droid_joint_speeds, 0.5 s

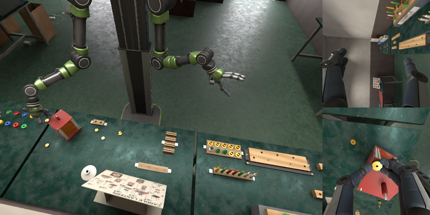R joints 40 13 76 32 -63 125, 507 -506 187, 0 1 -100, -99 -13 0, 16, tips 0 -17 145, 12 17 146, -12 16 147. L joints 60 -5 132 0 -85 0, 340 663 512, 49 86 -14, -8 -12 -99, 126, tips 0 75 145, 12 -74 147, -12 -74 147. Torso joints 833. Base. Camera 1005 312 1176, -58 -4 -81, -11 99 3

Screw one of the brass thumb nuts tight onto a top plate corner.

[0.07, 0.35, -0.50, 0.24, -0.99, -1.56, 0.78, 0.000, -0.021, 0.004, 0.000, 0.017, 0.002, 0.000, 0.019, 0.003, -0.01, 0.00, 0.00, -0.01, 0.00, 0.00, 0.00, 0.000, 0.000, 0.000, 0.000, 0.000, 0.000, 0.000, 0.000, 0.000, 0.000, 0.000, 0.000, 0.000]
